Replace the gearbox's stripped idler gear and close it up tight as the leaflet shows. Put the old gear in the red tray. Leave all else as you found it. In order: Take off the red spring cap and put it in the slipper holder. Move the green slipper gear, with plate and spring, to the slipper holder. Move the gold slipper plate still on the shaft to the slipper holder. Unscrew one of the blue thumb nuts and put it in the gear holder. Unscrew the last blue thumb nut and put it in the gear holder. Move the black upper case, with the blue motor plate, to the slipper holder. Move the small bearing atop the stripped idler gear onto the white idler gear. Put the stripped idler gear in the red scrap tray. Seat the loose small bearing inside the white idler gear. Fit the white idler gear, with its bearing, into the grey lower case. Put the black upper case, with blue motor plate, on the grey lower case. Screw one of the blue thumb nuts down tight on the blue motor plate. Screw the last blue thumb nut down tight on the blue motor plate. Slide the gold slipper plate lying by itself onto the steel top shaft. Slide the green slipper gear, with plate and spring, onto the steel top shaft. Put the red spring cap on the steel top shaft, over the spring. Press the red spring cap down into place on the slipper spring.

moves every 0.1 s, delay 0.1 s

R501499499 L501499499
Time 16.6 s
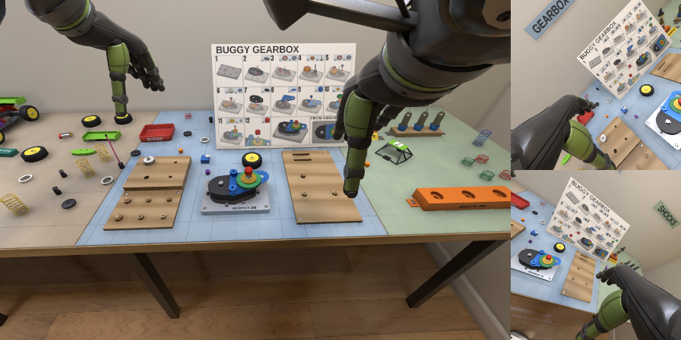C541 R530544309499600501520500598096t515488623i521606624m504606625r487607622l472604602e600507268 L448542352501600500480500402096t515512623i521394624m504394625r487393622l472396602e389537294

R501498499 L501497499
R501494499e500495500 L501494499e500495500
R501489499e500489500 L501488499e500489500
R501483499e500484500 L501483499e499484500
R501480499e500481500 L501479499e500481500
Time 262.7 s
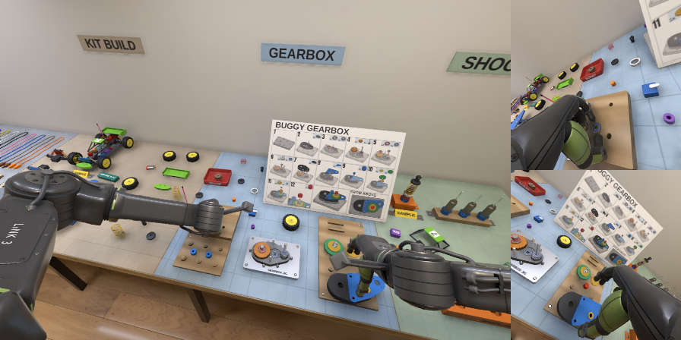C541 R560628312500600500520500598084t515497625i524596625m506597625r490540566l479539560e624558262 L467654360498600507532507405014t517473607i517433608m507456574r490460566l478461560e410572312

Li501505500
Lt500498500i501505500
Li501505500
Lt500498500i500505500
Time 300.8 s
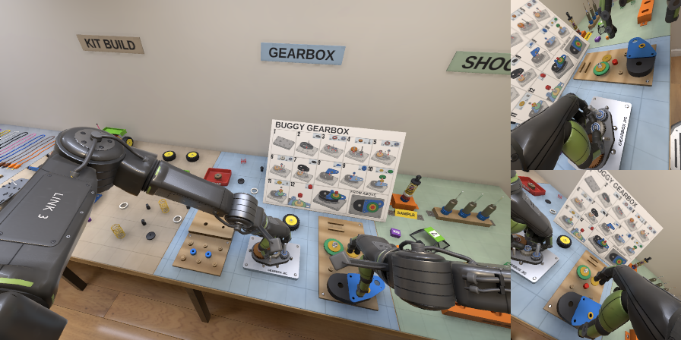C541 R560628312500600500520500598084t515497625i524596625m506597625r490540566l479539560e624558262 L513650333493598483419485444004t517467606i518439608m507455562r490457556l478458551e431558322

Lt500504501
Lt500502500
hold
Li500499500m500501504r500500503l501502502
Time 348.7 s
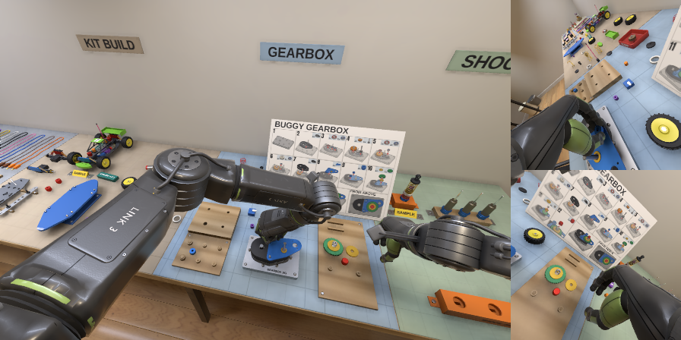C541 R580628324500600500521500598029t515525624i524569626m506569625r490540566l479539559e629556251 L512641340500600500592500460009t516466623i523442624m506441624r491459557l479459552e464563322

L498499499501555499500
L498499498500555499500
L498498498500555500500m500504498r500498499e460490504
L499498498501555499500
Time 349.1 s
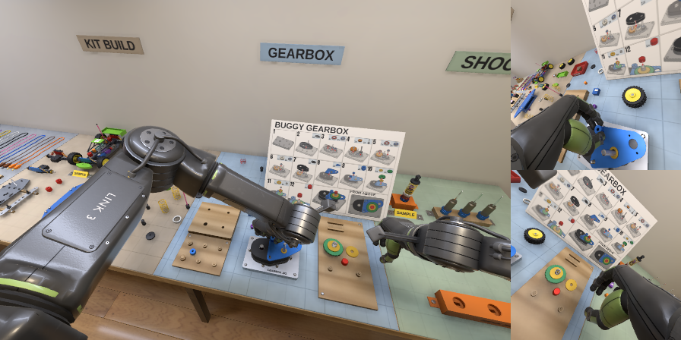C541 R580628324500600500521500598029t515525624i524569626m506569625r490540566l479539559e629557251 L512641340500600500543500410009t516465623i524442625m506441624r490459557l478458551e455557324

L499498498501555499500
L499498498500555499500
L499498498500554499500i499506498m500506498e457495494
Re500498501 L499498498500544498500e463504494
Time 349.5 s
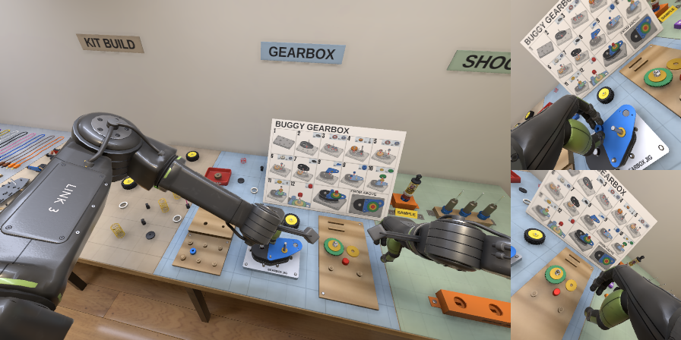C541 R580627324501600500521500598029t515525624i524569626m506569625r490540566l479539559e630556251 L512640340498600500455499411009t516464623i524441625m506440624r490457556l478458551e434551322

L499497498500531498500
L500498498500517498500t499488496i498507498m499508497e491498498
L500498498
Lt499490497i499506498m500507497
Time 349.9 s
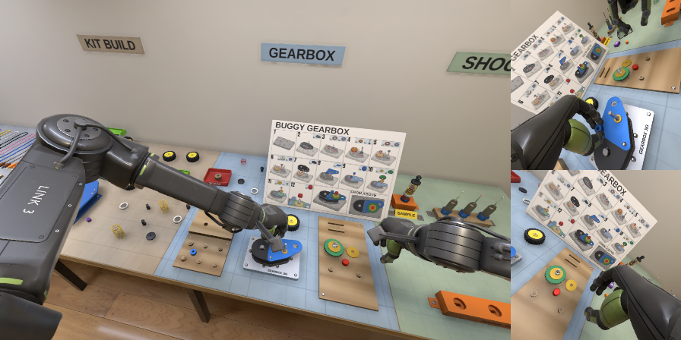C541 R580629324501600500521500598029t515525624i524569626m506569625r490540566l479539559e630557251 L512641339499600501424500435009t516464623i524441625m506440625r490457556l478458551e428552321

Lt499492498i499505498m500506498
Lt500493498i499504498m500505498
Lt500497499i499501500m500502499
L500498498499497500500t500501500i500499501m500499500
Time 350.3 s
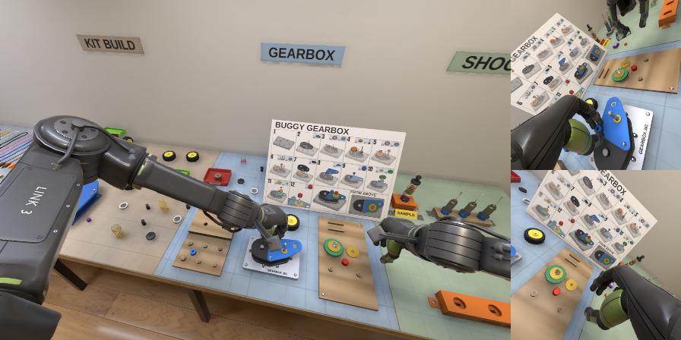C541 R580628324501600500521500598029t515525624i524569626m506569625r490540566l479539559e629556251 L512641339500600500424500435009t515464623i524441625m506439625r490457556l478458551e428552321

L500498499499488500500t500503500i500497500m500497500
L500499499500476500500t500504500i500496500m500496500
L500500500500462500500
L500500501499451500500i500496500r500501501l500500501e530520505
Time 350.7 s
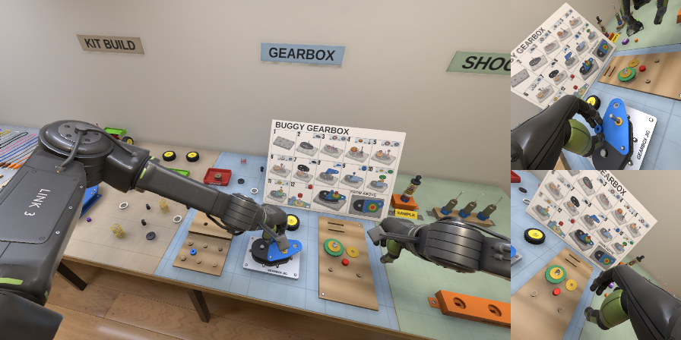C541 R580628324501600500521500598029t515525624i524569626m506569625r490540566l479539559e630556251 L513641339500600500437500422015t515467623i523438625m506436625r490457556l478458551e429555321

L499499502499445501500t500502501r500502504l500502504
L499499502500444501500t500503501r500501503l500501503
L499500501500445501500m500499500r500501506l501502505
L499500500499444501500t500502500r500501505l500500503
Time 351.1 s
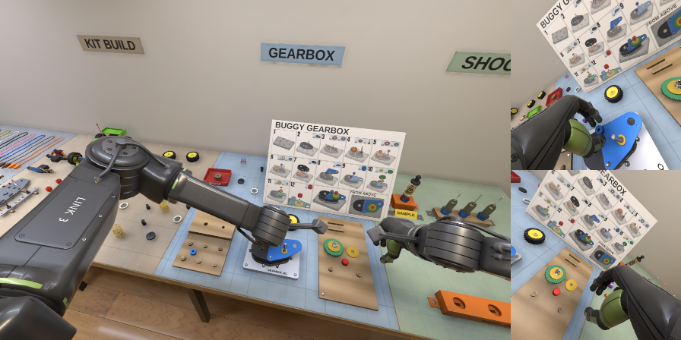C541 R580629324501600500521500598029t515525624i524569626m506569625r490540566l479539559e629556251 L513641340501600499508499400021t515470624i523434625m506434626r490459559l478460554e443564323

L498500500499444501500r500500504l500500503
L498500499499445501500r500500502l500500502e537512494
L498501499499445500500r500500502e537496495
L498499500500445500500l501500501e535489495
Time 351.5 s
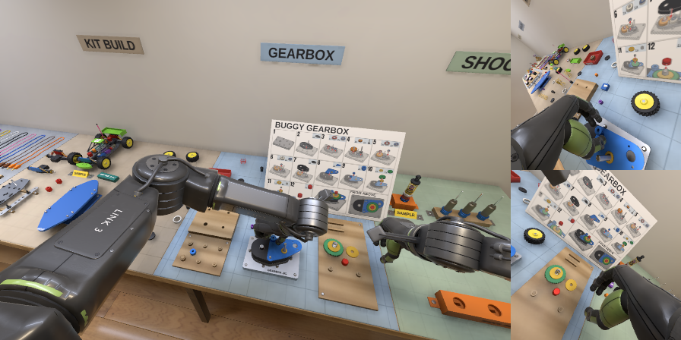C541 R580628324501600500521500598029t515525624i524569626m506569625r490540566l479539559e629556251 L512641340500600499585499447024t515472624i523434625m506433626r490459564l478460558e463570321

L499497501500444500500l501500501
L499498500500445500500
L498500500499445500500l500501501
L498499500500445500500
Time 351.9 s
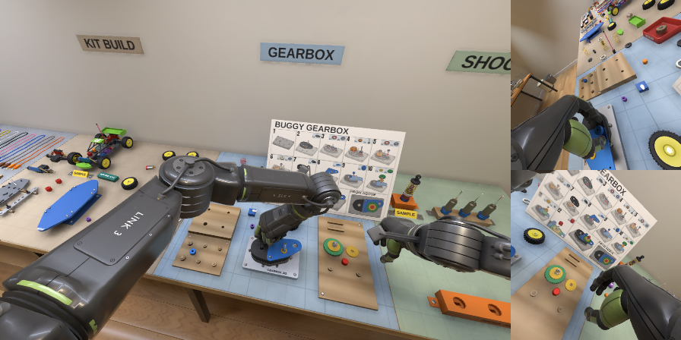C541 R580628324501600500521500598029t515525624i524569626m506569625r490540566l479539559e629556251 L512640340500600500599500516024t515472624i523434625m506433626r490459566l479460559e470571319

L498499500500445500500
L498499499500444500500
L498499499500444499500e481503506
L497499499500447499500
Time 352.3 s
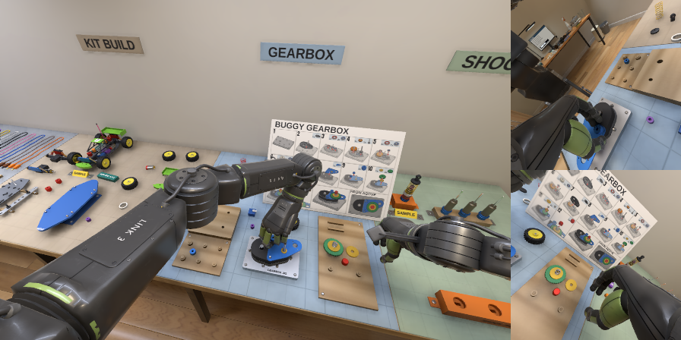C541 R580628324501600500521500598029t515525624i524569626m506569625r490540566l479539559e629556251 L512640340500600500546500589024t515472624i523434625m506433626r490459566l478461559e467575319

L497498499500456499500
L498498498499469499500
L499498499500483500500
hold
